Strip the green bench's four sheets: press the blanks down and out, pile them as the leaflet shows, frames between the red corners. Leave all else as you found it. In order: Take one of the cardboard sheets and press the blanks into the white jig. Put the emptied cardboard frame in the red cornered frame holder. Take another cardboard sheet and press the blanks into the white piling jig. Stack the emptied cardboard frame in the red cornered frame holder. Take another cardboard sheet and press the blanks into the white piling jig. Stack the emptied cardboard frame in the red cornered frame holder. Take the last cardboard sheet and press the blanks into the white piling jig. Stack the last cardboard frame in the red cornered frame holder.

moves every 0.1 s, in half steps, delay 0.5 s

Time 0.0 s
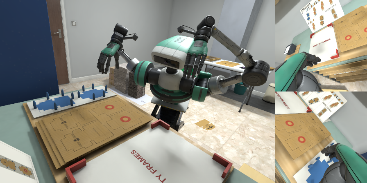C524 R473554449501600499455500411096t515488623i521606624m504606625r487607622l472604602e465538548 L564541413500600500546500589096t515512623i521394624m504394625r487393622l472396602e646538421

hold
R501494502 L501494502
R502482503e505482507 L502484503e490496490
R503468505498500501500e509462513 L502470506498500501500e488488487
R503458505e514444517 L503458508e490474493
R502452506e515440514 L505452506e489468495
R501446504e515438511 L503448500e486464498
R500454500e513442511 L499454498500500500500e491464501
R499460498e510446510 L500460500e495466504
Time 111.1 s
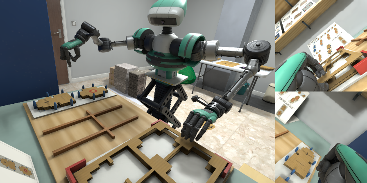C524 R423551440494598482437482425000t521544580i517548624m506544575r490540567l478539560e445538547 L553583358447572456558569544022t514476625i520440625m504439624r487441622l473440609e647517431

L515508556482492525500
L517518571480490526500
L517528583479490527500
L507536582478492525500
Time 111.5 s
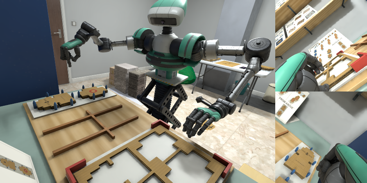C524 R423551440494598482437482425000t521544580i517548624m506544575r490540567l478539560e445538547 L557583363440566455554575538033t515478624i521430625m504430625r487429622l472428609e648514433

L495544578480494521500
L478552572484498516500
L464562568487500513500
L457572568490500511500
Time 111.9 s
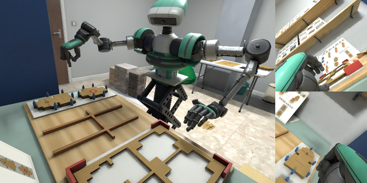C524 R423551440494598482437482425000t521544580i517548624m506544575r490540567l478539560e445538547 L560583375432548444537588531033t515478624i521429625m504429625r487429622l472427609e648517432

L454576567492502510500e442602486
L453580566492504507500e436600494
L451580562494504506500
L451582562496502505500
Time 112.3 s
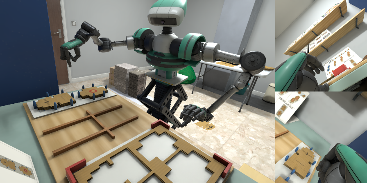C524 R423551440494598482437482425000t521544580i517548624m506544575r490540567l478539560e445538547 L560591391429528436520596519033t515478624i521429625m504429625r487429622l472427609e643531427

L450580560498502504500
L448578557498504501500e451584543
L446574554500504500500e460578554
L443574546502504499500e451572555
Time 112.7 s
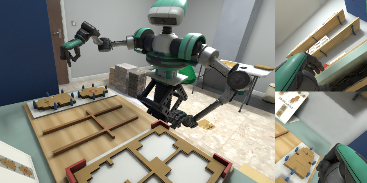C524 R423551440494598482437482425000t521544580i517548624m506544575r490540567l478539560e445538547 L550607405426518435513598512033t515478624i521429625m504429625r487429622l472427609e631552423

L438572537502504499500
L437558524
L442542509502502499500
L442524486
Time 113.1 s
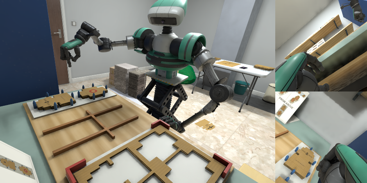C524 R423551440494598482437482425000t521544580i517548624m506544575r490540567l478539560e445538547 L538626420424513436510599508033t515478624i521429625m504429625r487429622l472427609e616577433

L443510467
L445502459
L449500458
L454500458e460500496
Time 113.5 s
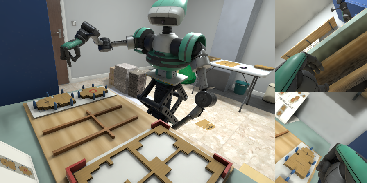C524 R423551440494598482436482425000t521544580i517548624m506544575r490540567l478539560e445538547 L524640427422513438509599508033t515478624i521429625m504429625r487429622l472427609e603588443

L456500459e458498497
L458498462
L463498466
L472500473
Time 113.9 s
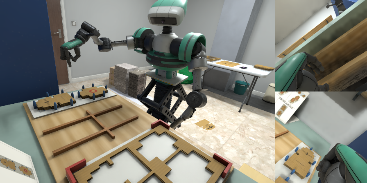C524 R423551440494598482437482425000t521544580i517548624m506544575r490540567l478539560e445538547 L514642421422513439510599509033t515478624i521429625m504429625r487429622l472427609e596590445

L479498480
L489500490
hold
L500500500
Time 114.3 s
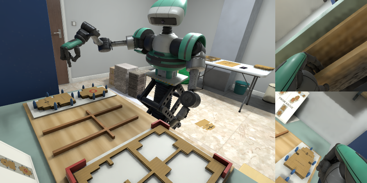C524 R423551440494598482437482425000t521544580i517548624m506544575r490540567l478539560e445538547 L503642412422513439510599509033t515478624i521429625m504429625r487429622l472427609e585590446

hold
hold
L500504500
L500510500
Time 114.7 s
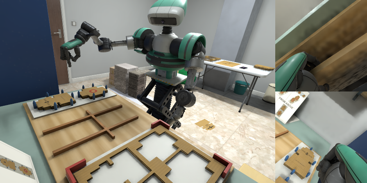C524 R423551440494598482437482425000t521544580i517548624m506544575r490540567l478539560e445538547 L499642408422513439510599509033t515478624i521429625m504429625r487429622l472427609e582590447

L500510500
L500508500
L501506502
L501504502
L500504500
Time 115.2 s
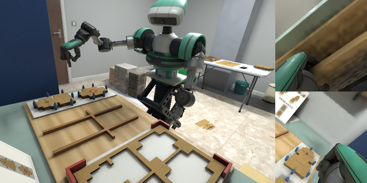C524 R423551440494598482437482425000t521544580i517548624m506544575r490540567l478539560e445538547 L499643408422513439510599509033t515478624i521429625m504429625r487429622l472427609e581590447

L501504502
L506504506
L511504510
L520502518i501502500m500502500
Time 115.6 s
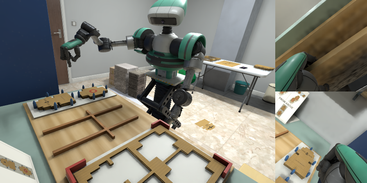C524 R423551440494598482437482425000t521544580i517548624m506544575r490540567l478539560e445538547 L499645408422513439510599509034t515478624i521429625m504429625r487429622l472427609e578591451

L530502526r500501499
L536502532i500503500m499504500
L539502535i500504500r500502499
L538502533
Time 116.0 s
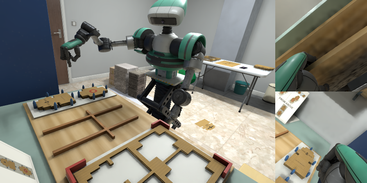C524 R423551440494598482437482425000t521544580i517548624m506544575r490540567l478539560e445538547 L500645409422513439510599509035t515478624i521427625m504427625r487428622l472427609e578592451

L536502532i500505499m500505498r501503500
L531502528
L524502521i500505499m501505498
L514502512i500506499m501506498r500503499
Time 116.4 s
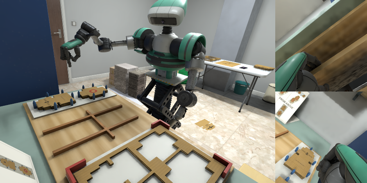C524 R423551440494598482437482425000t521544580i517548624m506544575r490540567l478539560e445538547 L507645415422513438510599509036t515478624i521427626m503427626r487427621l472427609e587592448

hold
Li499506499
L501504502
hold
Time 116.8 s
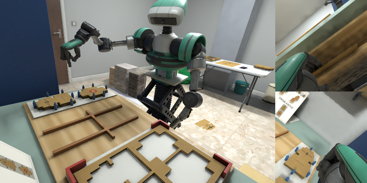C524 R423551440494598482437482425000t521544580i517548624m506544575r490540567l478539560e445538547 L513645420422513438510599509035t515478624i521428626m504428626r488428622l472427609e594591448

L500498500t500497500i500504499m500503499r500501500l500503500
L504492502501500497500t500495500i500502500m500501500r500500501l500505500
L505484504500502493500t500495500i500501500r500499500l500505500
L506480506502502492500t500495500r500499500l500505500
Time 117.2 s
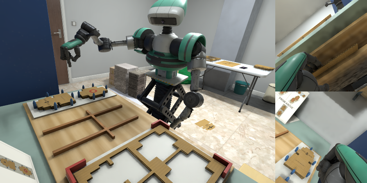C524 R423551440494598482437482425000t521544580i517548624m506544575r490540567l478539560e445538547 L513645421422513439510599509034t515478624i521428626m504428625r488429621l472427609e594591448

L503480505501502495500t500496500m500499500l500504500
L502488503t500499500i500502500m500501500l500501500
Lt500496498i500505499m500503499r500501500
Lt500499500i500503500m500502500r500502500l501501500
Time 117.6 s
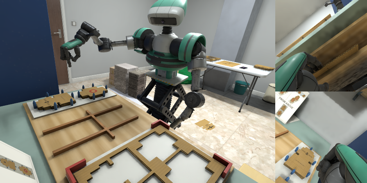C524 R423551440494598482437482425000t521544580i517548624m506544575r490540567l478539560e445538547 L514644421422514439511599509029t515474624i521430626m504429625r488429622l472431609e596591447

Lt500499500i500505500m500505500r500505500
Lt500500501r500505500l500501500
Li500504500m500505500r500505500
Lt500498500m500501500r500505500
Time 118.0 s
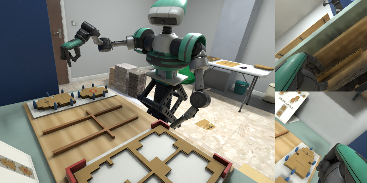C524 R423551440494598482437482425000t521544580i517548624m506544575r490540567l478539560e445538547 L514641422422518440515598510023t515470624i521432625m504430625r488428622l472434609e601588442

Lt500499500i500502500m500502500r500502500l500503500
L501498502t500496500i500505500m500505500r500505500l500506500
Lt500496500i500505500r500505500
L501498502t500496500i500505500m500505500r500505500l500506500
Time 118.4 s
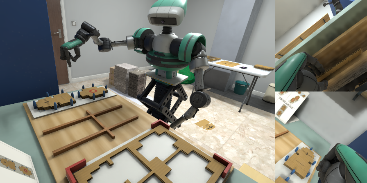C524 R423551440494598482437482425000t521544580i517548624m506544575r490540567l478539560e445538547 L514641422422518440515598509017t515469624i521437625m504435625r488434622l472435609e601588442

Lt500496500i500506500m500505500r500505500l500506500
L500498500t500496500i500506500m500505500r500505500
L500498500499500498500t500496500i500501500m500505500r500505500l501503500
L505496504497500499500t500499500i500502499r500505500
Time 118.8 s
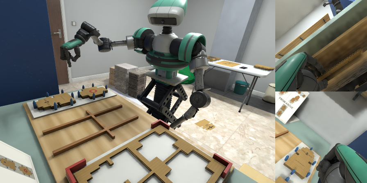C524 R423551440494598482437482425000t521544580i517548624m506544575r490540567l478539560e445538547 L514641422422518440515598509009t515465624i521442626m504440625r488440622l472441609e601588442

L510496508493500500500t501491497i500507498m500501499r500506500l500504500
L519492516487500501500t502482493i499512496m500503498
L529488525482502501500t502476489i499514494m500504497r501504498
L535484531483502503500t502477490r501505498
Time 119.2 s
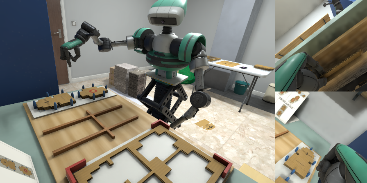C524 R423551440494598482437482425000t521544580i517548624m506544575r490540567l478539560e445538547 L514641422422518440515598509001t515462625i521446626m504445626r488445622l472446609e601588442

L538478533485500502500t502477490i498515494m500504498l501501500
L548470537486500504500r500503498e529486490
L556460539485502507500r500503498e541482491
L559452539485502507500i499516493e555482498
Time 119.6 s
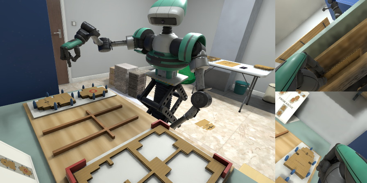C524 R423551440494598482437482425000t521544580i517548624m506544575r490540567l478539560e445538547 L518639426422512439515599501000t516460624i522447626m504447625r487450622l472450610e604587442

L560452538487500505500e563480504
L552458532490500506500e551482504
L539466523491500505500e537486503
L521480511e521492504
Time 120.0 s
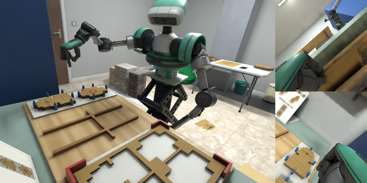C524 R423551440494598482437482425000t521544580i517548624m506544575r490540567l478539560e445538547 L527633432422505438513599491000t516460624i520446626m504448624r487451622l473451610e608586441

Lt501479491i500518493
L500498500
hold
hold
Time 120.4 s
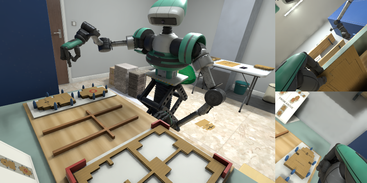C524 R423551440494598482437482425000t521544580i517548624m506544575r490540567l478539560e445538547 L540623440422497438510598482000t516459624i520446626m504448624r487451621l473451610e622581441

L500500500t497477490i493515493m501502499l500502499 B493500500
B482501500
B469501500
Li493516493m500501500l501502499 B458501500
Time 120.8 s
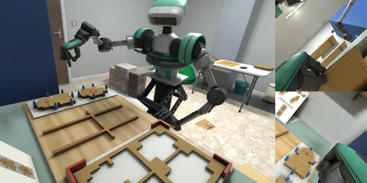C524 R423551440494598482437482425000t521544580i517548624m506544575r490540567l478539560e445538547 L540622441422496438509598482000t518461624i527448626m504448624r487451622l473450610e623580441

B449502501
L503498505498500501500 B442502501
Lm500503499r501503499 B437502500
Lt502479491l499500500 B436502500
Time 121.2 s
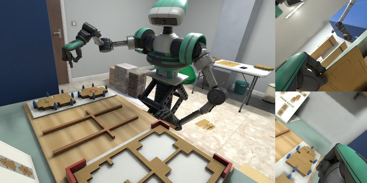C524 R426552442495598483436483425000t521544580i517548624m506544575r490540567l478539560e448538550 L543623443422496438509598482000t518461624i526448626m505448624r487451622l473451610e626580444

B437503500
B441502500
B448502500
L498500497 B457501501
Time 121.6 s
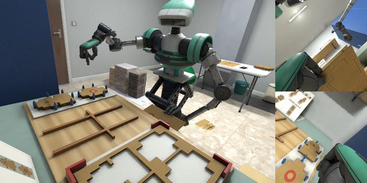C524 R446551460494598482437483425000t521544580i517548624m506544575r490540567l478539560e468538568 L564622462422495438509598482000t514459624i516446626m504448625r487452621l473452609e647580463

B468501501
B480501500
hold
hold
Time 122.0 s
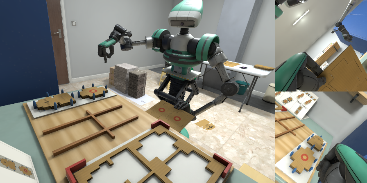C524 R466550478494598482437482425000t521544580i517548624m506544575r490540567l478539560e487538585 L583622479422495438508598481000t514459624i516446626m504448625r487452621l472452609e665580479

hold
hold
Li503519492r500502499
hold
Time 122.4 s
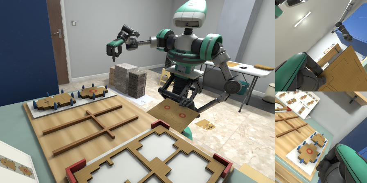C524 R473550484494598482437482425000t521544580i517548624m506544575r490540567l478539560e494538592 L590622485422495438509598481000t514459624i516446626m504448625r487452621l472452609e673580486

hold
Li499517493r501502499
hold
hold
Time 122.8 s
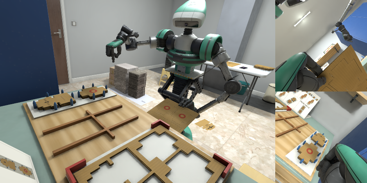C524 R472551484494598482437482425000t521544580i517548624m506544575r490540567l478539560e494538591 L590622485422495438509598481000t514459624i518446626m504448625r487452621l472452609e672580486

L501466502496500505500
L500432500493500509500
L500408500490502511500t497478491i495515494m500501499
L500398500488502512500
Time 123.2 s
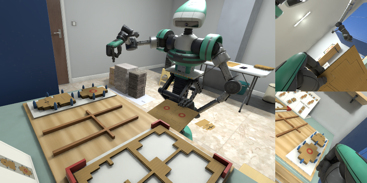C524 R472551483494598482437482425000t521544580i517548624m506544575r490540567l478539560e494538591 L589622485422495438509598481000t517460624i524447626m504448625r487451622l473451609e672580486

L498390501488502514500i495516493l501501499
L498388501488502514500e518450468
L499390498488502514500e517450469
L499398498489502513500e515452475
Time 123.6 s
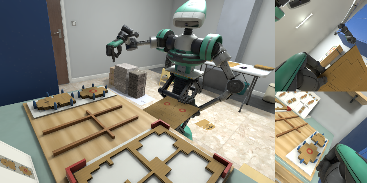C524 R472551484494598482437482425000t521544580i517548624m506544575r490540567l478539560e494538591 L590613485422491438505598479000t517460624i525447626m504448625r487451622l473451609e675577484

L498412501490502511500
L495428499493500509500
L480446491494500506500
L462458483496500505500
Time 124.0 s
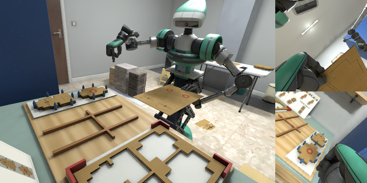C524 R472551484494598482437482425000t521544580i517548624m506544575r490540567l478539560e494538591 L589589485423479440497596471000t516460624i522446626m504448625r487451622l473451609e680567477

L447472473i497518492m500502499
L436484466
L424492455
L415498444
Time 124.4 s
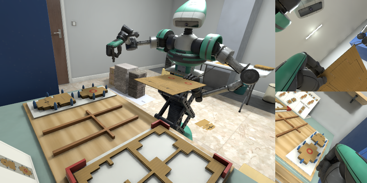C524 R472551484494598482437482425000t521544580i517548624m506544575r490540567l478539560e494538591 L589571484424471442491594466000t516460624i522446626m504448625r487451622l473451609e683558473

L414500442e446530488
L425500449
L455500468
hold
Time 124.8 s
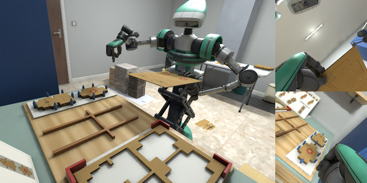C524 R472551484494598482437482425000t521544580i517548624m506544575r490540567l478539560e494538591 L576566478425469442489593464000t516460624i524447626m504448625r487451622l473451609e680559471

hold
hold
hold
hold
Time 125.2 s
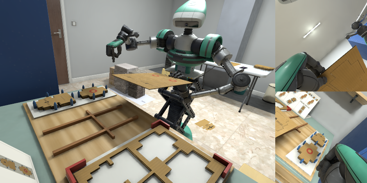C524 R472551483494598482437482425000t521544580i517548624m506544575r490540567l478539560e494538591 L559566467424469442489593464000t516460624i524447626m504448625r487451622l473451609e669566469

B501500500
L500500500 B505500500
B510499500
Li495518492m500501500r501504498l500501500 B516499500
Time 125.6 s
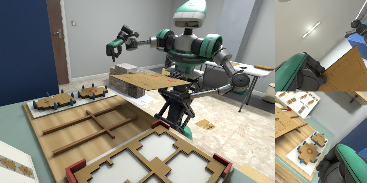C524 R472551484494598482437482425000t521544580i517548624m506544575r490540567l478539560e494538591 L559566466424469442489593465000t516460624i524447626m504448625r487451622l473451609e668567469

B521498500
B526498500
B530498500
B533498499
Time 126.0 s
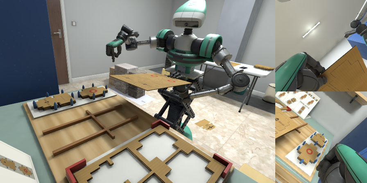C524 R471550483494598482437482425000t521544580i517548624m506544575r490540567l478539560e493538591 L558565466424469442489593464000t516460624i524447626m504448625r487451622l473451609e667567469

Li495519491l501502499 B536497499
B539497500
B540497500
B541497500
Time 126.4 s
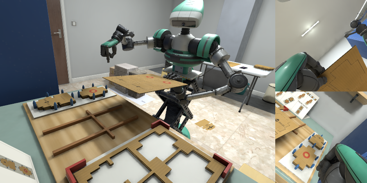C524 R464551477494598482437482425000t521544580i517548624m506544575r490540567l478539560e487538585 L550566459424469442489593465000t516460624i524447626m504448625r488451622l473450609e661567463

B541497500
B540497500
B538497499
B535497499
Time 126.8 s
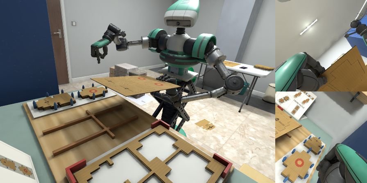C524 R451551466494598482437482425000t521544580i517548624m506544575r490540567l478539560e475538575 L538566449424469442489593465000t516460624i524447626m504448625r488451622l473451609e649567453

B532497500
B529498500
B524498500
B519498500
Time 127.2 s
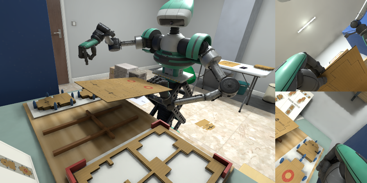C524 R438551455494598482437482425000t521544580i517548624m506544575r490540567l478539560e461538564 L524566438424469442489593465000t516460624i524447626m504448625r488451622l473451609e635567442

B514499500
B509500500
hold
hold
